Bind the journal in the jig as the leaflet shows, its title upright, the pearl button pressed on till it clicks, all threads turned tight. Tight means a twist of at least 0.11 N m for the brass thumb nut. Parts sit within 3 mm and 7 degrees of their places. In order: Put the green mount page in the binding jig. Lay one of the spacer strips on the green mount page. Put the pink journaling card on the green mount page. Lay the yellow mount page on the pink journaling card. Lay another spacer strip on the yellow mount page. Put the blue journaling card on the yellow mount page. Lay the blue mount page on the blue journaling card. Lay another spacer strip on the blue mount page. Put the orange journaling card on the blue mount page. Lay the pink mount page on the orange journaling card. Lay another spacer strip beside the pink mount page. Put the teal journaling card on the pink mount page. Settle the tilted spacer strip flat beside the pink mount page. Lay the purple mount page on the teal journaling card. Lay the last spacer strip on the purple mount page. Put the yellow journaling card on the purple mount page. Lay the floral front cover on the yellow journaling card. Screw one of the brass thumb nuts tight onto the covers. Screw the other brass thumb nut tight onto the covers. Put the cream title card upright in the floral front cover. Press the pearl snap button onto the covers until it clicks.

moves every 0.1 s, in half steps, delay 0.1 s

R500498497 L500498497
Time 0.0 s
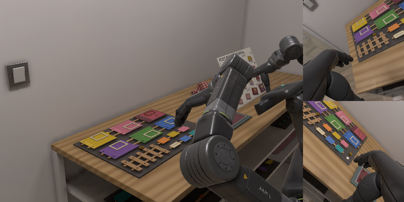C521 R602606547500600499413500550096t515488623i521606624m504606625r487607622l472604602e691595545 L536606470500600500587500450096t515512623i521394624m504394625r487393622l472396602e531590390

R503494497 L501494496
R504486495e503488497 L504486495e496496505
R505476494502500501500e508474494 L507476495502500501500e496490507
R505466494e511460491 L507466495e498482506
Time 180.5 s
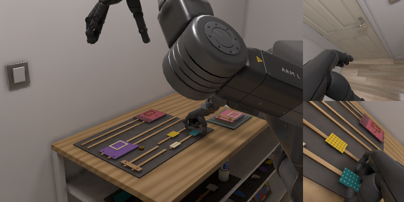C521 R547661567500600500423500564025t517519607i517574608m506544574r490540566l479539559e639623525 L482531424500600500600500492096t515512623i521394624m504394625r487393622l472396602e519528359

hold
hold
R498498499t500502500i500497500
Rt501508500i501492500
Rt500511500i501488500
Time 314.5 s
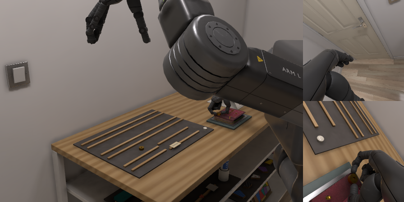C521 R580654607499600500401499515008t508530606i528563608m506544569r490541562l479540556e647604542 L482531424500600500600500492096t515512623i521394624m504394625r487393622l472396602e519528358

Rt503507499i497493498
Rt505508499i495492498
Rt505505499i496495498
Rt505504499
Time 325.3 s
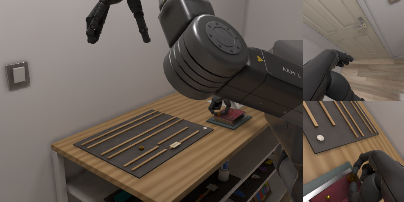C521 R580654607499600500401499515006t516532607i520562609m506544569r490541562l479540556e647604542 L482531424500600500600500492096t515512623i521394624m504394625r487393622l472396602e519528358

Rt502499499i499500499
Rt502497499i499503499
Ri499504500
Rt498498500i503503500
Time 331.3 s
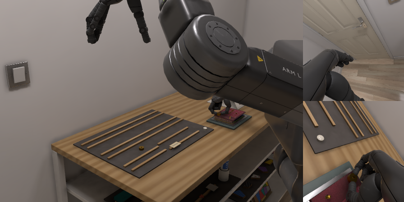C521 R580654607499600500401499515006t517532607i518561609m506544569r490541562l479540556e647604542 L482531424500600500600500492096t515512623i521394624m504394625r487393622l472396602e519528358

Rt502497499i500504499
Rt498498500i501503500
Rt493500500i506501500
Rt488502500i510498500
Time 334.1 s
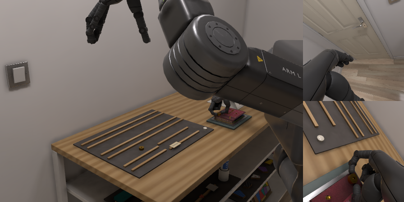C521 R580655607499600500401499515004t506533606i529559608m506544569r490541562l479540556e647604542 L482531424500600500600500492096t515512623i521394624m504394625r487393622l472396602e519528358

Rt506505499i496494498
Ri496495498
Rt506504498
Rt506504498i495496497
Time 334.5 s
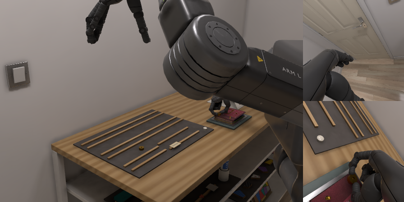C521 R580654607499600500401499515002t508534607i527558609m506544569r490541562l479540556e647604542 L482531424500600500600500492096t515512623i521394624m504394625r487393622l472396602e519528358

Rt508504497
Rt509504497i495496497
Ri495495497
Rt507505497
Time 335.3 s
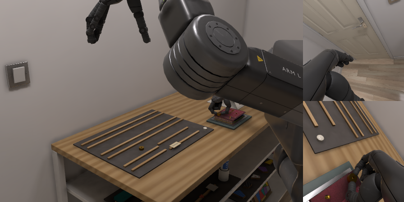C521 R580655607499600500401499515007t518531607i518562609m506544569r490541562l479540556e647604542 L482531424500600500600500492096t515512623i521394624m504394625r487393622l472396602e519528358

Rt498498500i502503500
Rt492500500i507500500
Rt488502500i511497500
Rt489503500i510496500
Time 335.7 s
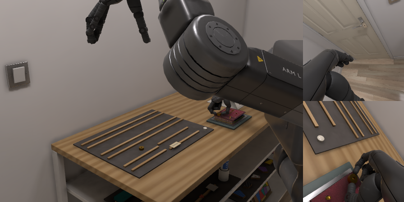C521 R580654606499600500401499515011t513529607i523565608m506544569r490541562l479540556e647604542 L482531424500600500600500492096t515512623i521394624m504394625r487393622l472396602e519528358

Rt495504500i504495500
Rt501506499i498493499
Rt505508498i495492498
Rt506506499
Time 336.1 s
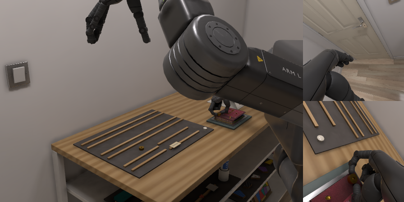C521 R580655607499600500401499515002t507534606i528559608m506544569r490541562l479540556e647604542 L482531424500600500600500492096t515512623i521394624m504394625r487393622l472396602e519528358

hold
Rt506504498i497495497
Rt507503498i496495497
Rt508503498i495496497
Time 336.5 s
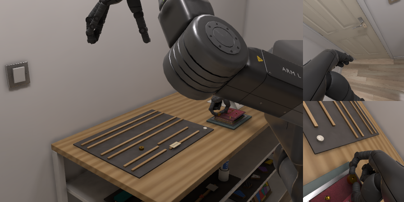C521 R580654607499600500401499515003t509534607i526559609m506544569r490541562l479540556e647604542 L482531424500600500600500492096t515512623i521394624m504394625r487393622l472396602e519528358

Rt508504498i494496497
Rt508504497i495495497
Rt508504497i496494497
hold
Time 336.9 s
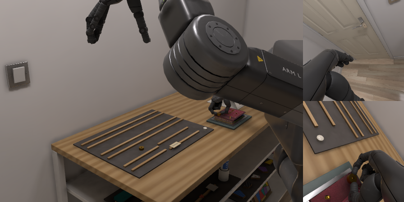C521 R580654607499600500401499515005t514533608i520562609m506544569r490541562l479540556e647604542 L482531424500600500600500492096t515512623i521394624m504394625r487393622l472396602e519528358

Rt504499499i499499499
Rt503498499i500502499
Rt502497499i499504499
Rt500498499i501503499
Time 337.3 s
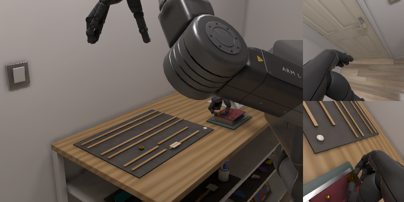C521 R580655607499600500401500515009t519530607i518564608m506544569r490541562l479540556e647604542 L482531424500600500600500492096t515512623i521394624m504394625r487393622l472396602e519528358

Rt494499500i505501500
Rt489501500i510498500
Rt488502500i511496500
Rt492503500i506495500
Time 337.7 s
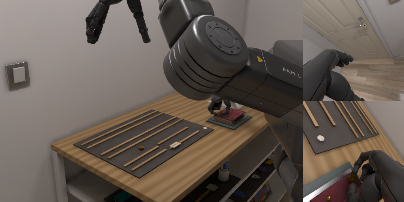C521 R580654606499600500401499515010t511529607i525564608m506544569r490541562l479540556e647604542 L482531424500600500600500492096t515512623i521394624m504394625r487393622l472396602e519528358

R498498499t499505500i501494500
Rt504508499i497493499
Rt505508498i495493497
Rt505505499i496494498
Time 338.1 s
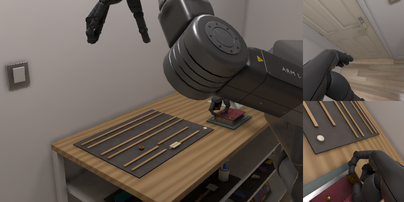C521 R580655607499600500401499515001t507535607i528558608m506544569r490541562l479540556e647604542 L482531424500600500600500492096t515512623i521394624m504394625r487393622l472396602e519528358

Ri496495497
Rt506503498i495495497
Rt507503498i495496497
Rt508503498i495496497
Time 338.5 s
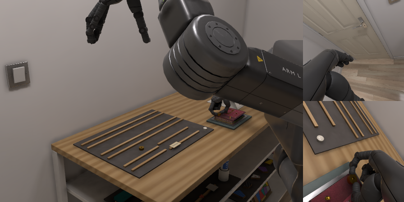C521 R580654607499600500401499515003t509534607i525559609m506544569r490541562l479540556e647604542 L482531424500600500600500492096t515512623i521394624m504394625r487393622l472396602e519528358

Rt509504497i496495497
Ri496494497
Rt507505497
Rt506505497
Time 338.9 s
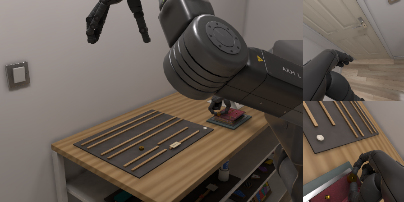C521 R580654607499600500401499515006t515532607i519562609m506544569r490541562l479540556e647604542 L482531424500600500600500492096t515512623i521394624m504394625r487393622l472396602e519528358

Rt503498499i499501499
Rt502497499i499504499
hold
Rt497499500i503502500
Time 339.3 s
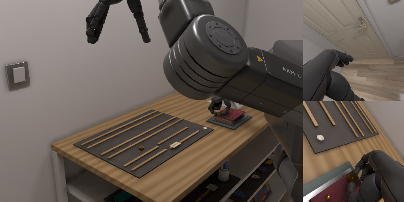C521 R580655607499600500401500515010t519529606i518564608m506544569r490541562l479540556e647604542 L482531424500600500600500492096t515512623i521394624m504394625r487393622l472396602e519528358

Rt491500500i508499500
Rt487502500i511497500
Rt490503500i509495500
Rt496504500i503495500
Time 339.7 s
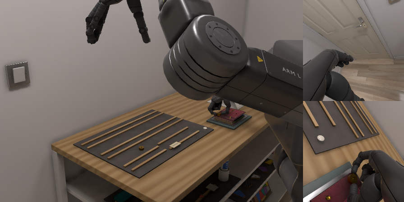C521 R580655606499600500401500515009t508530606i527563608m506544569r490541562l479540556e647604542 L482531424500600500600500492096t515512623i521394624m504394625r487393622l472396602e519528358

Rt502506499i498493499
Rt505508499i495492498
Rt506506499
Rt505504499
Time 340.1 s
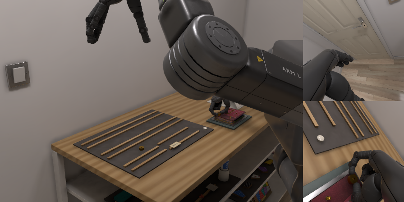C521 R580654607499600500401499515001t507535607i528558609m506544569r490541562l479540556e647604542 L482531424500600500600500492096t515512623i521394624m504394625r487393622l472396602e519528358

Rt506504498i496495497
Rt507504498i495496497
Rt507504498i494496497
Rt508504497i495495496
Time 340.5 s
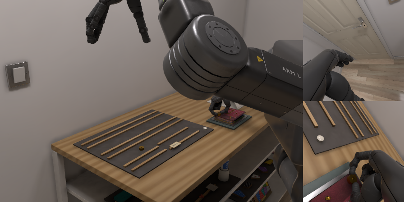C521 R580654607499600500401499515004t510533607i525560609m506544569r490541562l479540556e647604542 L482531424500600500600500492096t515512623i521394624m504394625r487393622l472396602e519528358

Rt508504497i496494496
Ri497494496
Rt505505497
Rt502499499i498500499
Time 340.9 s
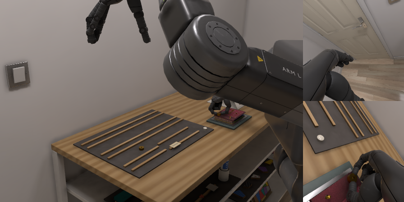C521 R580655607499600500401499515006t517532607i519562609m506544569r490541562l479540556e647604542 L482531424500600500600500492096t515512623i521394624m504394625r487393622l472396602e519528358

Rt502498500i499503500
Rt502497500i500504500
Rt499498500i502503500
Rt493499500i506501500
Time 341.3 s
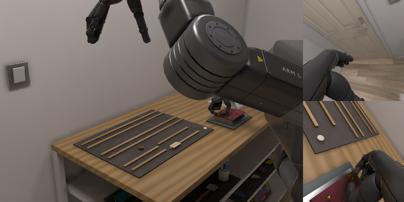C521 R580655606499600500401499515010t519529607i518565608m506544569r490541562l479540556e647604542 L482531424500600500600500492096t515512623i521394624m504394625r487393622l472396602e519528358

Rt488501500i510498500
Rt488503500i510496500
Rt493504499i505495499
Rt500506499i500493499
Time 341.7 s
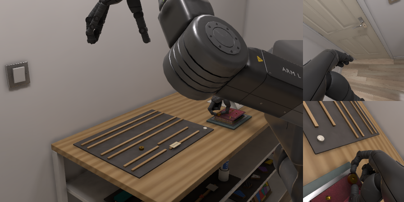C521 R580655607499600500401499515008t506530607i529563609m506544569r490541562l479540556e647604542 L482531424500600500600500492096t515512623i521394624m504394625r487393622l472396602e519528358

Rt505508499i496492498
Rt505507499i495493498
Rt505504499
Rt506504498i496495497
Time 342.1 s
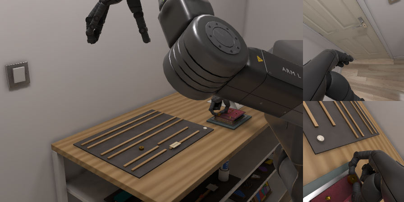C521 R580654606499600500401499515001t507535607i527558609m506544569r490541562l479540556e647604542 L482531424500600500600500492096t515512623i521394624m504394625r487393622l472396602e519528358

Rt506503498i496495497
Rt507504498i496495497
Rt507504497i495495496
Rt508504497i495495496
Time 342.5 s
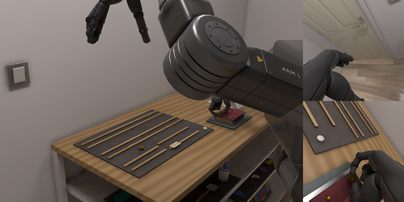C521 R580654607499600500401499515004t511533607i524560609m506544569r490541562l479540556e647604542 L482531424500600500600500492096t515512623i521394624m504394625r487393622l472396602e519528358

Rt507504497i495494496
Rt506505497i498493497
hold
Rt502498500i500501500
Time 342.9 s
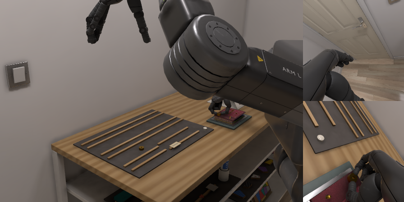C521 R580655607499600500401499515006t518532607i518561609m506544569r490541562l479540556e647604542 L482531424500600500600500492096t515512623i521394624m504394625r487393622l472396602e519528358

Rt502497500i499504500
Rt500497499
Rt495499499i504502499
Rt490501500i509499500
